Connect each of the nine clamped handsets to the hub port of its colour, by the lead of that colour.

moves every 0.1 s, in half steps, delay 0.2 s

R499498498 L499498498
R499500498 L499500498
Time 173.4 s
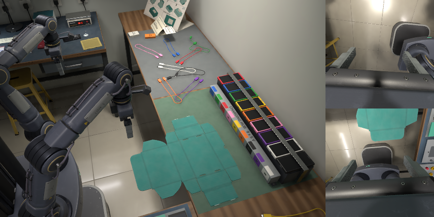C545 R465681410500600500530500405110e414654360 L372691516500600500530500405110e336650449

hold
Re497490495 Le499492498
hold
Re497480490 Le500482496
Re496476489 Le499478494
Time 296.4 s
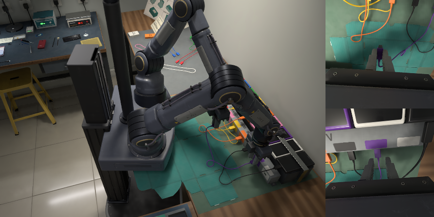C545 R593734404501600500529499404026e544617391 L556715437500600500528500404012e523601482

R442438427499500503500 L566506479
R441448426 L594508466501500497500
R450464437 L611512459
R462480453 L613516455
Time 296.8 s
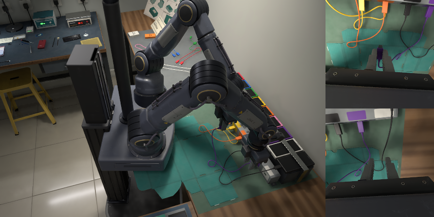C545 R581720389501600500528500404026e529606380 L566716434500600500528500404012e527604479

R477492474 L606526462500500496500
L597538472
L575542485
L548540499
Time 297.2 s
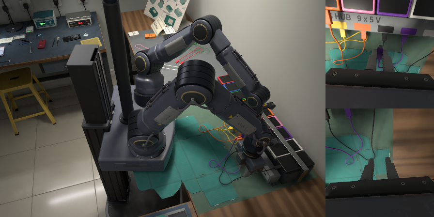C545 R575716380500600500528500404026e519601375 L590721425502600501528501404012e540618471

L524526504
hold
hold
hold
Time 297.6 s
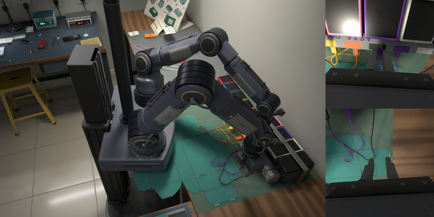C545 R575716380500600500528500404026e519601375 L599728424502600501528500404012e547629468

hold
L507498503
L513498506
L516498507
L514498508
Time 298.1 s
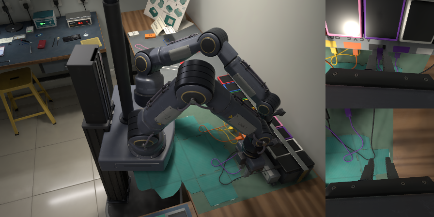C545 R575716380500600500528500404026e519601375 L600728424502600501528500404012e547629468

L512496509
L515496510
L520494509
R499498503 L523494512
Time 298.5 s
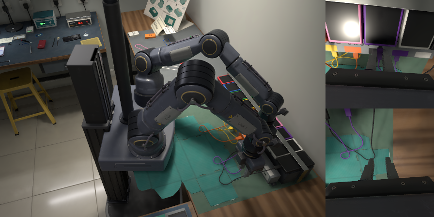C545 R574716380500600500528500404026e519601375 L602728425501600501528500404012e549631468

L523494512
hold
hold
hold
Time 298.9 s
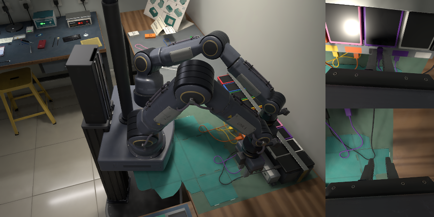C545 R574716380500600500528500404026e519601375 L603728425499600500528501404012e550632468

L523494512
L526494512
hold
hold
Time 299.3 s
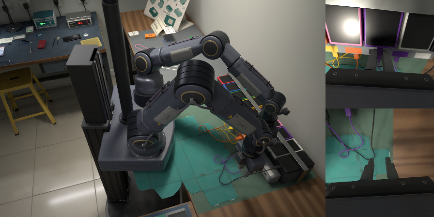C545 R574716380500600500528500404026e520602375 L603728425499600500528501404012e550633469

hold
hold
hold
L508496505
L496498500
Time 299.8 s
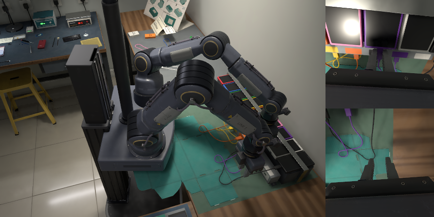C545 R574716380500600500528500404026e520602375 L604728425499600500528501404012e550633469

L493500500
L493498500
L493498500
hold
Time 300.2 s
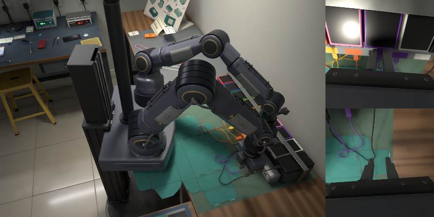C545 R575716380500600500528500404026e520601375 L604728425502600501528500404012e549631468

L497498502
hold
hold
hold
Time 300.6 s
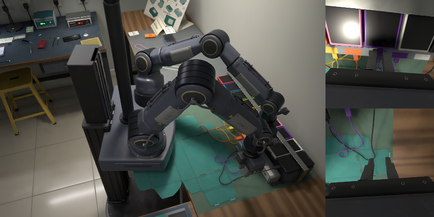C545 R575716380500600500528500404026e519601375 L604728425503600501528500404012e549631468

L496498500500500500511
hold
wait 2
R497498502500502500497 L497496502
R494498518500508500500 L494478509500502500500
